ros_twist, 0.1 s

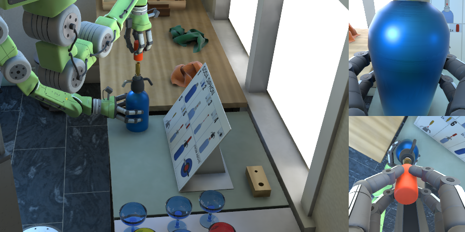R 546 -34 1091, 0 0 -100, -8 -100 0, 5, tips 19 -11 145, 18 11 145, -18 11 145, -18 -11 145. L 550 -37 827, 76 -64 -9, -64 -77 1, 82, tips 18 50 147, 18 -48 146, -18 -49 146, -18 49 146. Base. Camera -605 -1239 1997, 61 53 -58, 69 -73 5

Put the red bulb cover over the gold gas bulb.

right_twist: {linear: {x: -0.003, y: -0.003, z: -0.024}, angular: {x: 0.00, y: 0.01, z: 0.18}}
right_gripper: {position: 0.000}
right_thumb: {thumb_x: 0.000, thumb_y: 0.000, thumb_z: 0.000}
right_index: {index_x: 0.000, index_y: 0.000, index_z: 0.000}
right_middle: {middle_x: 0.000, middle_y: 0.000, middle_z: 0.000}
right_ring: {ring_x: 0.000, ring_y: 0.000, ring_z: 0.000}
left_twist: {linear: {x: 0.000, y: 0.000, z: 0.000}, angular: {x: 0.00, y: 0.00, z: 0.00}}
left_gripper: {position: 0.066}
left_thumb: {thumb_x: 0.000, thumb_y: 0.000, thumb_z: 0.000}
left_index: {index_x: 0.000, index_y: 0.000, index_z: 0.000}
left_middle: {middle_x: 0.000, middle_y: 0.000, middle_z: 0.000}
left_ring: {ring_x: 0.000, ring_y: 0.000, ring_z: 0.000}
cmd_vel: {linear: {x: 0.000, y: 0.000}, angular: {z: 0.00}}
